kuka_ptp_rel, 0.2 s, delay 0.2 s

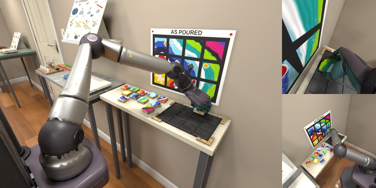R joints -35 54 -69 92 29 34 66, 621 -180 44, 34 1 -94, 3 -100 0, 29, tips 14 17 124, 15 76 126, 6 45 63, -10 42 56, -22 42 51. Torso joints 565. Base. Camera -20 -402 437, 64 62 -45, 69 -73 -2

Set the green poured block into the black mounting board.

PTP_REL {A1 0.03, A2 0.83, A3 0.15, A4 -0.03, A5 0.27, A6 -0.09, A7 0.74}
GRIP(13.9)
